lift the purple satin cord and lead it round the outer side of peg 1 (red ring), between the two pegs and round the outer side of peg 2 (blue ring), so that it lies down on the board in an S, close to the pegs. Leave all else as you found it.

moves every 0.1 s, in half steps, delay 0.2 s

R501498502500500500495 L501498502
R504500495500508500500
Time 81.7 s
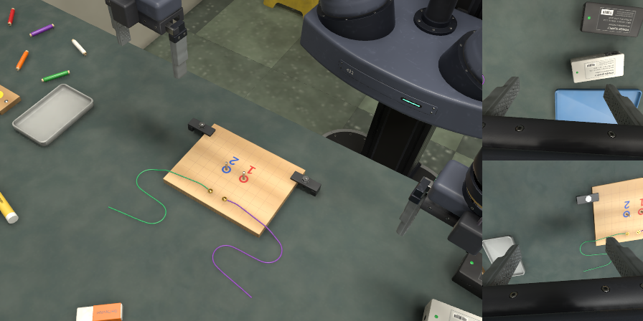C553 R469629397500600500579500439110e518548455 L567637317500600500579500439110e621552369

R510504483500520500485
R517510466500538500500
R525514448500558500488
R528516436500572500500
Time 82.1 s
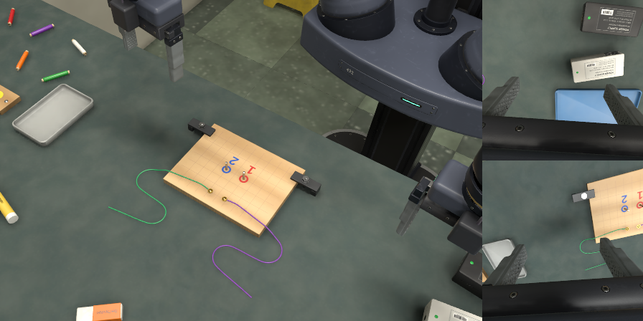C553 R470630393500600500568500427095e518549451 L567636317500600500579500439110e621553369

R532518431500580500487
R534520430498582501500
R532524431500580503488
R532528428500582500500
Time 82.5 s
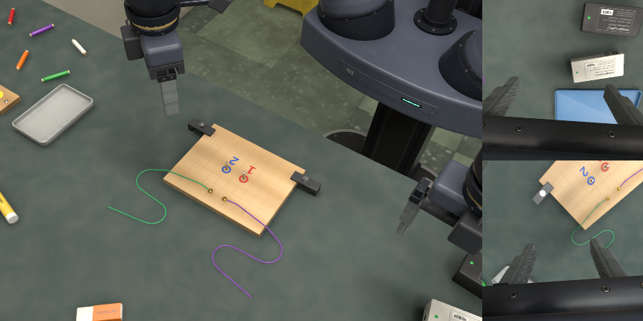C553 R477635378500600500517500401070e523554438 L567637317500600500579500439110e621553369

R533532425500584500488
R532534428498582501500
R534538427498582501488
R532542428498582501500
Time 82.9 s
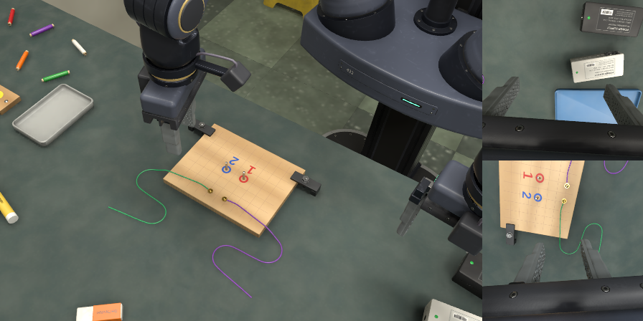C553 R484642361500600501456501410046e528563423 L568637317500600500579500439110e621552369

R530546432498582501497
R530554435498580501500
R528560436498574501500
R525562445497562500500
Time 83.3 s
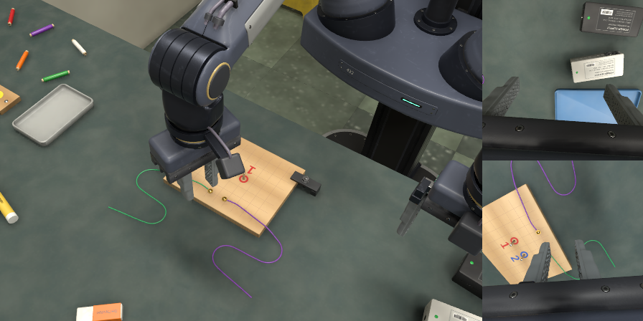C553 R491652346500600501412500453031e532577411 L568637317500600500579500439110e621552369

R520562459497552500500
R510552476498536501500
R505540487500520500500
R504520495499510498500
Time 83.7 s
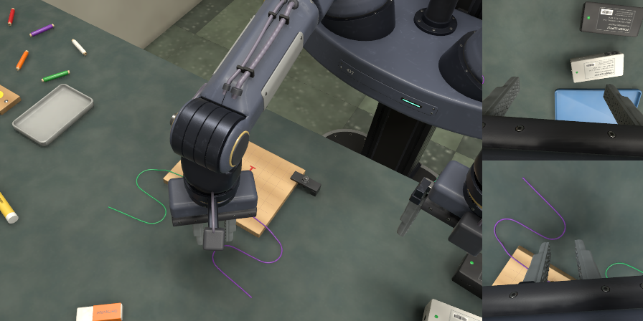C553 R495666336500600501400500490031e532592404 L568637317500600500579500439110e621552369

R501508502
R500498503498500501500
R500498503
hold
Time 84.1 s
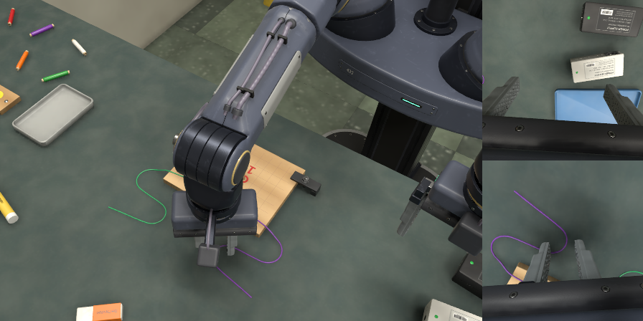C553 R496669335500600500400500495031e532595403 L568637317500600500579500439110e621552369

hold
hold
R500496507
hold
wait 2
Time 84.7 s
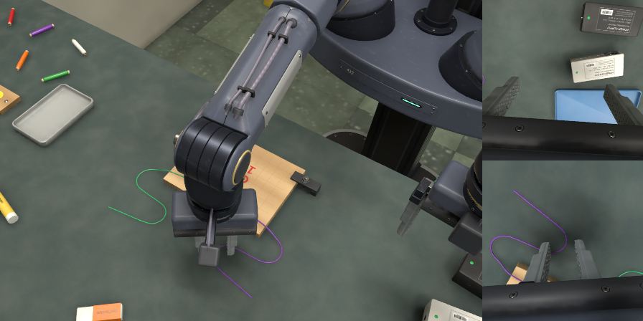C553 R495669335500600500400500494031e532594403 L568637317500600500579500439110e621552369

hold
R500502503
R500506503
R500508503
R500506503
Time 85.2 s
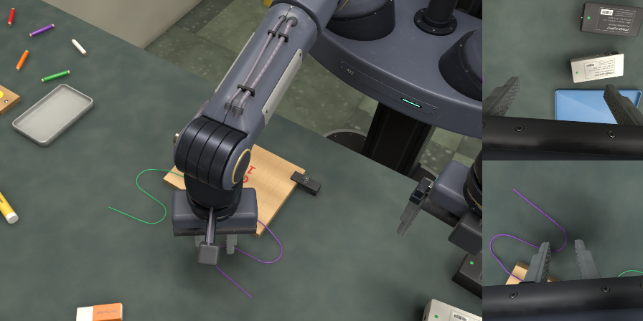C553 R495669335500600500400500494031e532594403 L568637317500600500579500439110e621552369

R500506503
R500508503
R501508504
R500498503
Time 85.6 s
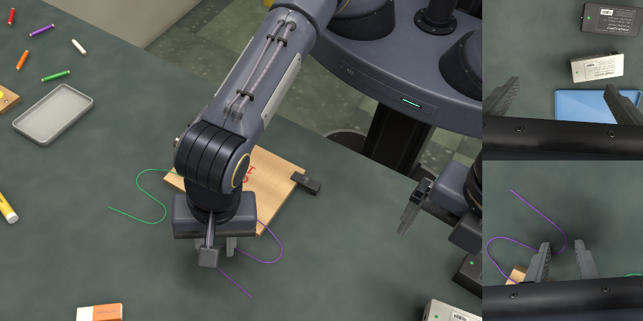C553 R495671335500600500400500494031e532595403 L568637317500600500579500439110e621552369

R500498503
hold
hold
hold
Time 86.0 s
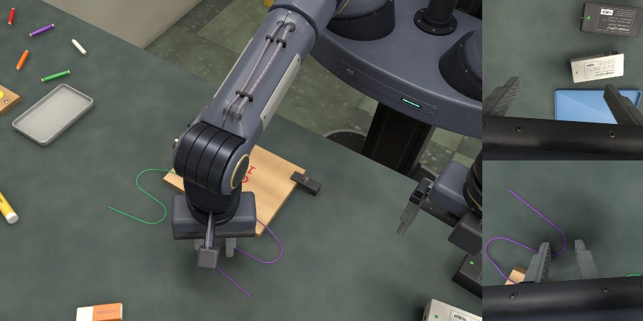C553 R495671335500600500400500494031e532595403 L568637317500600500579500439110e621552369

hold
R501500504500500500469
R501502504
hold
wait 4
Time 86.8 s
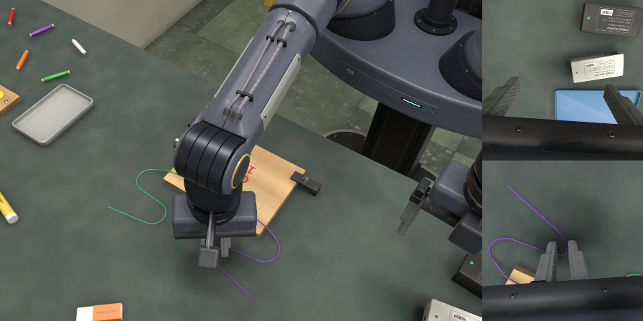C553 R495671335500600500400500494001e532595403 L568637317500600500579500439110e621552369

hold
R502488506500492500500
R504470509500484500500
R509444513500472500500
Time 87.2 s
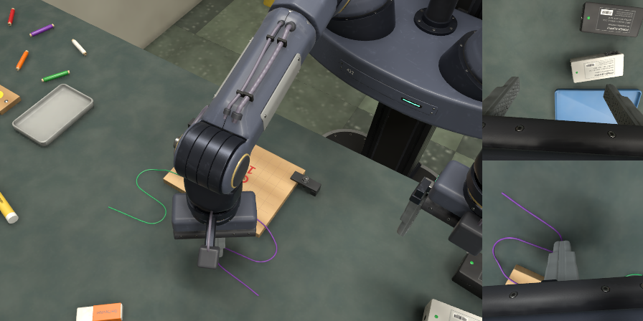C553 R495671335500600500400500494000e532594403 L568637317500600500579500439110e621553369

R514424517500460500500
R519408523498448501500
R526404530500438500500
R533406540500430500500
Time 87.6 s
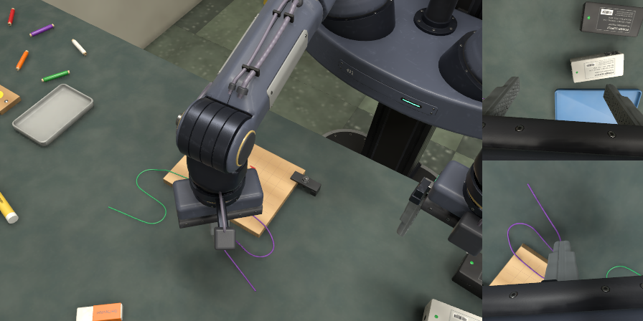C553 R497658338500600500405500469000e535582407 L568636317500600500579500439110e621552369

R538414547500426500500
R541424547500428500500
R536436543502436499500
R527452535502452499500
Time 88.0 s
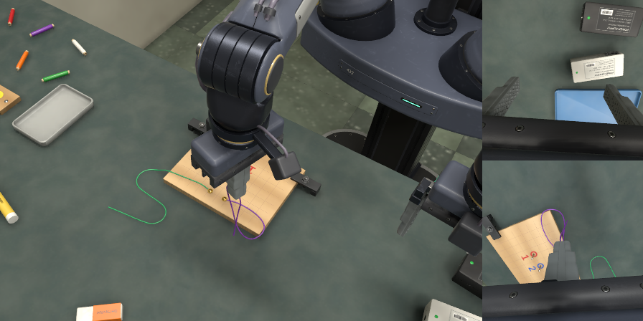C553 R505639346500600499433499425000e540565418 L568637317500600500579500439110e621552369

R518466522500468500500
R508484511501486502500
R503494505503496500500
R500500503502500499500
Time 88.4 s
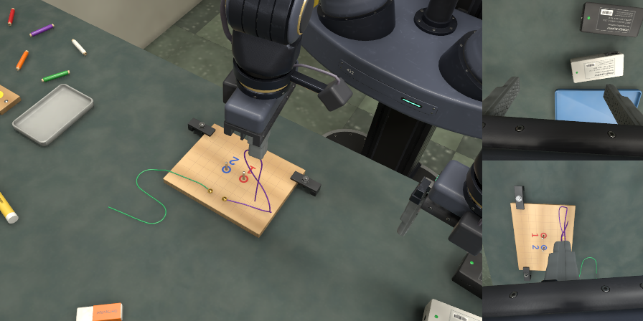C553 R510629352500600499460499408000e541558424 L568637317500600500579500439110e621553369

R500500503
hold
hold
hold
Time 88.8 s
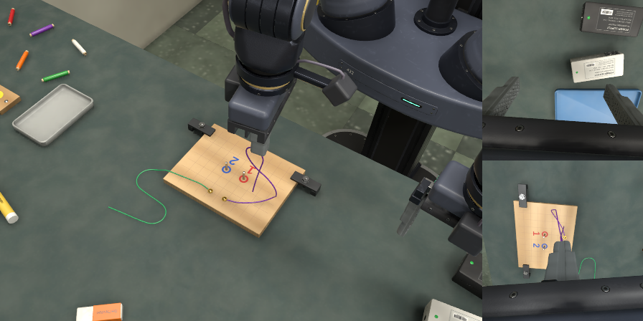C553 R510629352500600500461500408000e541558424 L568637317500600500579500439110e621552369

hold
R507500517500482500500
R515502531500458500500
R526502548500434500500
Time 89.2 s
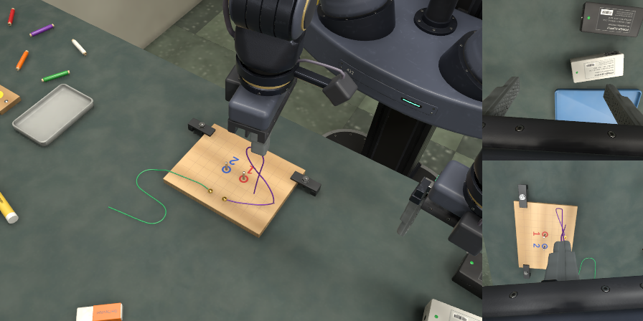C553 R510630352500600500462500407000e541558425 L568637317500600500579500439110e621552369

R533504557500418500500
R535508563500412500500
R531514564500408500500
R526522565500406500500
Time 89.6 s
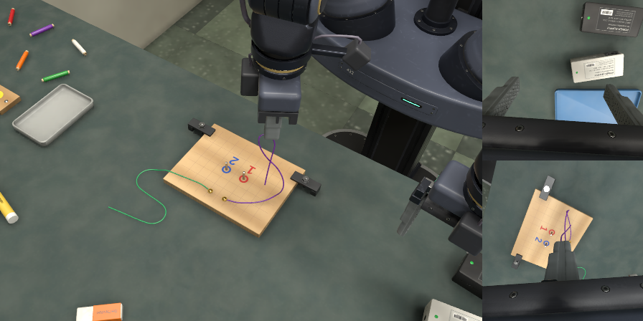C553 R516631363500600500514500401000e540549436 L568636317500600500579500439110e621552369

R521530564500406500500
R515540563502406499500
R508548560502406499500
R502554555500406500500
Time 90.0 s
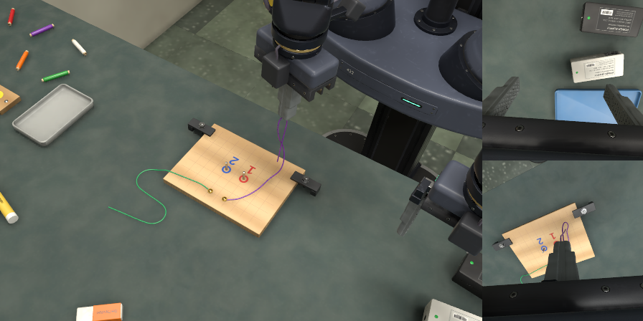C553 R522637376499600499575500434000e535544447 L568636317500600500579500439110e621553369

R496554550500408500500e473502514
R487552541502408499500
R480552531502406499500
R472552522500406500500
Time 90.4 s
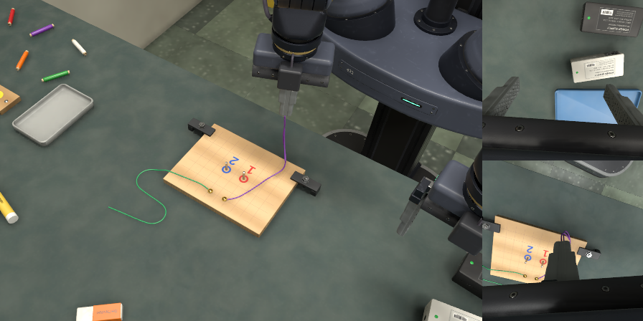C553 R522649388500600500600500499000e529545451 L568636317500600500579500439110e621553369

R469550515500408500500
R471544501500416500500
R473538482498430501500
R474532460500450500500
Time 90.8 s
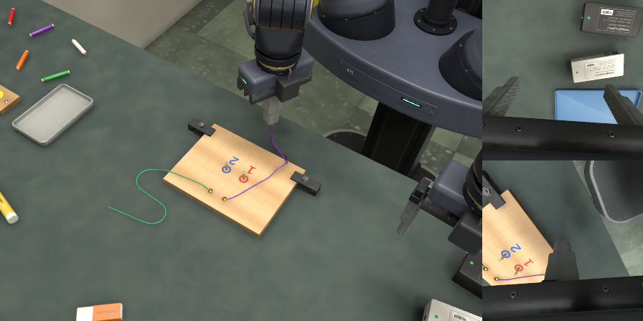C553 R515660391500600501577499564000e519550448 L568636317500600500579500439110e621553369

R474524442500472500500
R471516438
R470506443498502501500
R470500450
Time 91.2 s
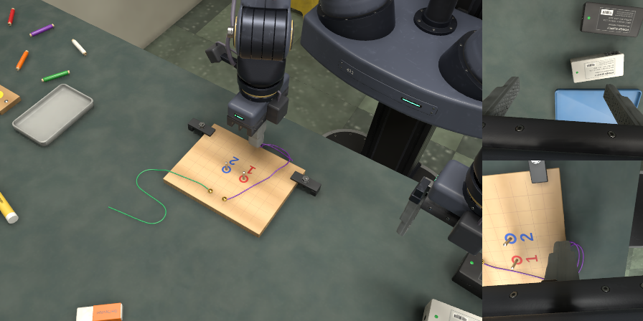C553 R509667381500600501553499585000e514558439 L568637317500600500579500439110e621553369

R470498455
R468498459500504500500
R466498465500508500500
R460500484498522501500
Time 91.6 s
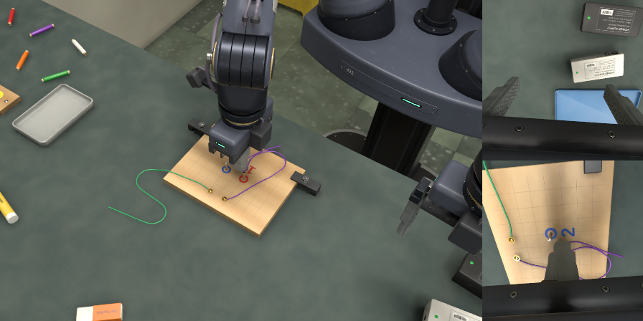C553 R502667370500600501554499584000e512564433 L568636317500600500579500439110e621552369

R456500507498538501500
R466498531498558501500
R485496548500574500500
R509498555500586500500
